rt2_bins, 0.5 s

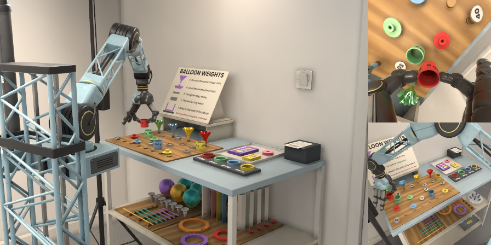R 816 312 86, 1 0 -100, -26 96 -1, 38, tips 0 -34 157, 30 107 171, 0 27 160, -30 107 171. Camera -1036 -1296 584, 79 57 -20, 58 -81 -1

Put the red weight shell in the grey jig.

0 99 41 148 128 128 128 216 128 128 128 128 128 128 128 128 128 128 128 128
